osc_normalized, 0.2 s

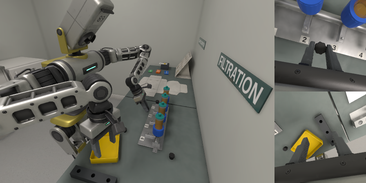R 351 -289 243, 0 0 -100, -25 -97 0, 55. L 380 157 99, 49 3 -87, 8 -100 1, 26. Base. Camera 534 -532 594, -27 84 -46, 95 31 1

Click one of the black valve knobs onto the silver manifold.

[0.000, 0.000, 0.000, 0.000, 0.000, 0.000, 0.00, 0.101, 0.199, 0.025, 0.006, 0.001, 0.018, 0.79, 0.000, 0.000, 0.000]
